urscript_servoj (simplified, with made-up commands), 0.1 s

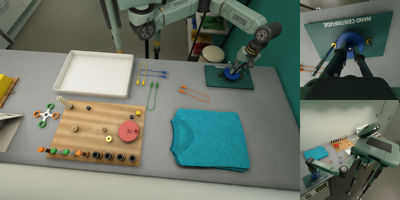R joints -99 99 86 89 82 94 40, 555 449 80, 0 0 -100, 52 86 0, 18. Torso joints 620. Base. Camera 875 -183 720, -42 14 -90, 33 95 0
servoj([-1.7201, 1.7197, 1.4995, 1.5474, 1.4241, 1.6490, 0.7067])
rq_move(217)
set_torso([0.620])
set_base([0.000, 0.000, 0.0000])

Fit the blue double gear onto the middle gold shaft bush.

servoj([-1.7216, 1.7119, 1.5064, 1.5519, 1.4314, 1.6406, 0.7052])
rq_move(255)
set_base([0.000, 0.000, 0.0001])
